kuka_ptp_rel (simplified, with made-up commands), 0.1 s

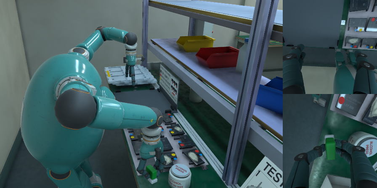R joints 77 116 -87 138 91 -63 19, 266 -401 86, 2 0 -100, 93 36 2, 15, tips 0 -16 143, 12 17 145, -12 17 145. L joints 94 87 -63 133 -70 91 -21, 321 241 218, 0 0 -100, 0 -100 0, 126, tips 0 75 145, 12 -74 147, -12 -74 147. Torso joints 474. Base. Camera 60 -1057 709, 22 89 -40, 97 -24 1

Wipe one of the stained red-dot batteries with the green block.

R: PTP_REL {A1 0.99, A2 -1.97, A3 1.62, A4 -2.19, A5 1.53, A6 -2.11, A7 3.46}
R: GRIP(0.4)
L: PTP_REL {A1 0.00, A2 -0.08, A3 -0.02, A4 -0.10, A5 -0.03, A6 0.03, A7 -0.03}
